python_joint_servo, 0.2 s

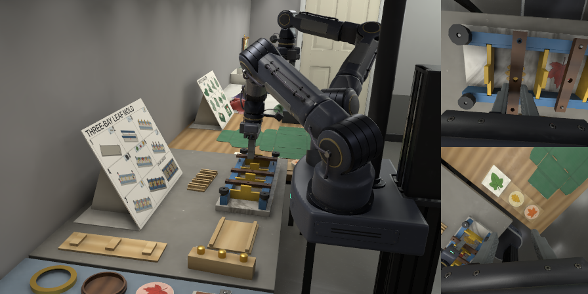R joints -57 -37 -67 88 -55 99 25, 242 -562 312, 0 0 -100, -71 -71 0, 57. L joints -46 78 25 66 -41 64 -99, 326 -277 79, 0 0 -100, 2 100 0, 19. Torso joints 589. Base. Camera 187 1147 570, 16 -94 -31, -98 -18 3
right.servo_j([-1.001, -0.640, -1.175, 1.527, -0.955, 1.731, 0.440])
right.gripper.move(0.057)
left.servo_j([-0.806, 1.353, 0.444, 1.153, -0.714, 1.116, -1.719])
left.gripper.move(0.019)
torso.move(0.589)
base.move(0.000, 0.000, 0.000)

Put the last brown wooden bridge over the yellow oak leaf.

left.servo_j([-0.806, 1.357, 0.442, 1.157, -0.716, 1.108, -1.716])
left.gripper.move(0.000)
